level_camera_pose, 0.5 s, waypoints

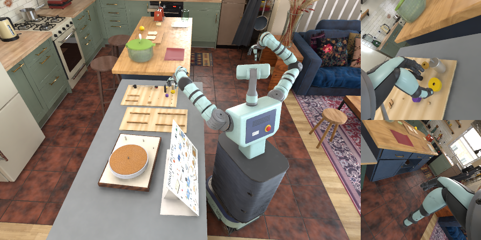R 552 768 1549, 0 100 0, -26 0 97, 81, tips 13 -11 103, 20 89 104, 6 89 106. L -54 1020 1522, 3 100 2, 81 -1 -59, 46, tips 12 -10 104, 20 -69 105, 6 -69 105. Base. Camera 1089, 1 68 74, 100 -1 0
R638692637500600500474500597081t500500500i500500500m500500500 L486755631503600502581499441046t500500500i500500500m500500500 B500500500

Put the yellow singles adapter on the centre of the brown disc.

Ri500499500 L486765631500600500583500444047m500500499
